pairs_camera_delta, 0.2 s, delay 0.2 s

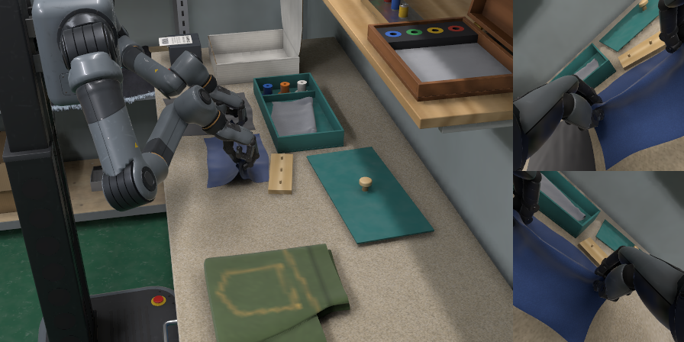R -41 -21 1856, 4 85 53, 99 -13 12, 0, tips 17 46 120, 25 59 124, 6 56 123, -14 43 57. L -70 -116 2012, 4 85 53, -99 12 -12, 0, tips 18 -45 120, 25 -59 125, 6 -55 123, -14 -42 56. Base. Camera 1805, -3 -85 -53

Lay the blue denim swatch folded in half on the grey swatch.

R: position x=+42 y=-63 z=-33 rotation rx=+0.6 ry=-1.7 rz=-2.6 thumb thumb_x=+3 thumb_y=+19 thumb_z=-9 index index_x=-1 index_y=-16 index_z=-6 middle middle_x=+0 middle_y=-10 middle_z=-5 ring ring_x=+0 ring_y=+0 ring_z=+0 | L: position x=+42 y=-64 z=-34 rotation rx=+0.4 ry=-0.3 rz=-1.8 thumb thumb_x=+2 thumb_y=-19 thumb_z=-9 index index_x=-1 index_y=+15 index_z=-6 middle middle_x=+0 middle_y=+10 middle_z=-5 ring ring_x=+0 ring_y=+0 ring_z=+0
